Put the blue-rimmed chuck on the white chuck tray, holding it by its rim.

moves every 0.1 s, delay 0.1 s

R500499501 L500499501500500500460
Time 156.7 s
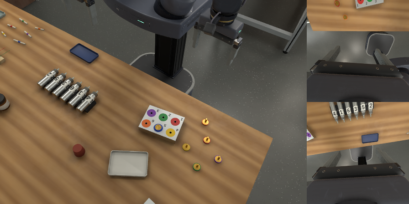C556 R443630415500600500421500561110e437546489 L548638381500600500421500561110e558539448

L495502497500500500460
L488506490500500500460
L478511480
L471515472500500500460
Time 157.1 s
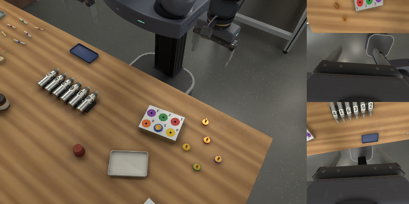C556 R443630415500600500421500561110e437546489 L545639378500600500421500561090e558540446

L467518468499500500460
L467520468499500500473
L467521468
L467522469
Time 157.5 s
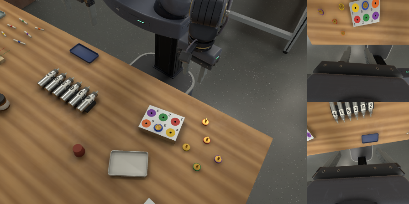C556 R443630415500600500421500561110e437546489 L532647365500600500421500561042e554545429

L467523469
L468525470
L470527471
L472530473
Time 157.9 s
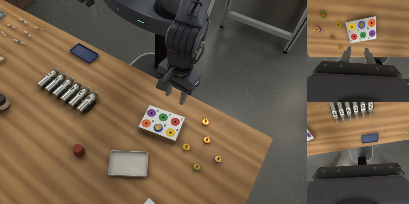C556 R443630415500600500421500561110e437546489 L518658351500600500421500561042e546554413

L476531477
L481532482
L487529488
L494523494
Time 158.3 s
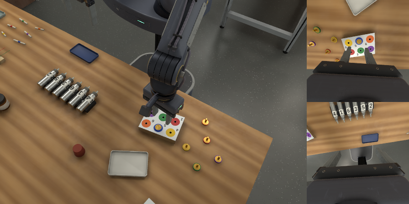C556 R443630415500600500421500561110e437546489 L509671342500600500421500561042e538565400

L498514498
L500506500
hold
hold
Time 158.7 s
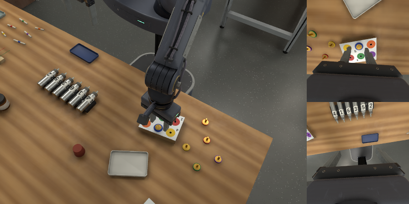C556 R443630415500600500421500561110e437546489 L508677341500600500421500561042e536570397

hold
hold
L499498502
L499497503
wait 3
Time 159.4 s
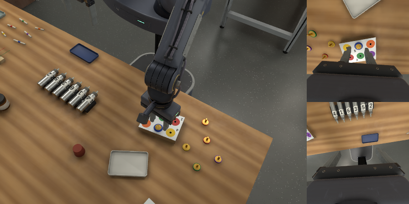C556 R443630415500600500421500561110e437546489 L508676341500600500421500561042e536569397

L500506502
L499513502
L499516502
L499514501
L500509501
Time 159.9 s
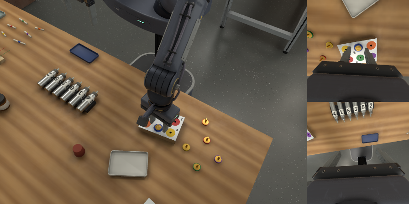C556 R443630415500600500421500561110e437546489 L508681341500600500421500561042e535572395

L500505501
hold
hold
L500499502500500500479
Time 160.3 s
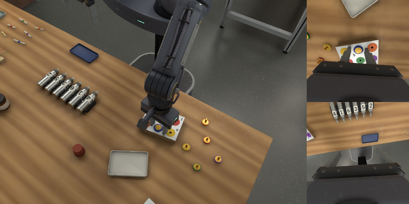C556 R443630415500600500421500561110e437546489 L508684341500600500421500561042e535573394

hold
hold
hold
hold
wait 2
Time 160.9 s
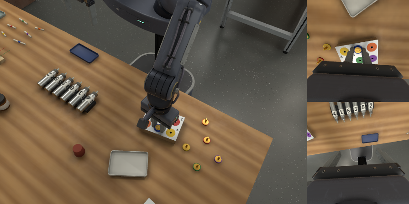C556 R443630415500600500421500561110e437546489 L508684341500600500421500561024e535573394

hold
L500495500500500500495
L500489501
L500482501
L499477500498500500500
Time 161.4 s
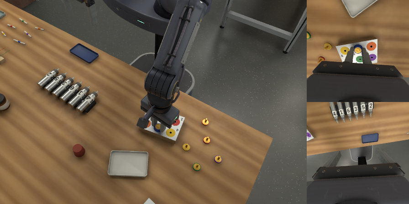C556 R443630415500600500421500561110e437546489 L508681341500600500421500561024e535572395

L496476495495500503500
L490479489491500507500
L483485479488500510500
L476490471486500511500
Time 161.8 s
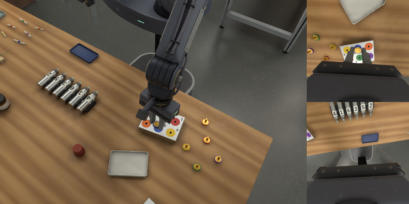C556 R443630415500600500421500561110e437546489 L505673338494599492421500561024e537567398

L472496466486500512500
L471500464485500512500
L473505466485500511500
L473507466485500511500
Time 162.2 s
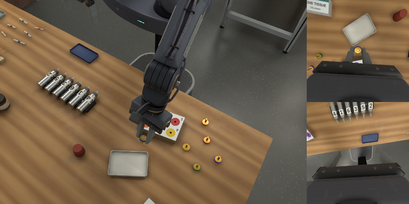C556 R443630415500600500421500561110e437546489 L494672324478594473421500561024e538570396

L476512471486500511500
L481515477487500511500
L488516485488500510500
L493514492489500509500
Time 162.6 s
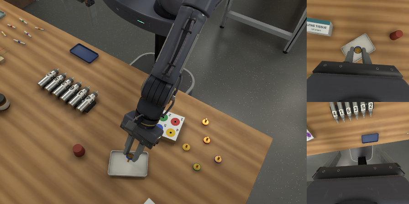C556 R443630415500600500421500561110e437546489 L485677312465583456421500562024e538579391

L497509498493500505500
L499503501497500502500
hold
hold
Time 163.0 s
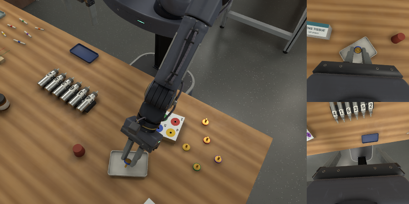C556 R443630415500600500421500561110e437546489 L484681310460576449421500562024e540583389

R500500502 L501505502
L501510502
L501510503
L501506503
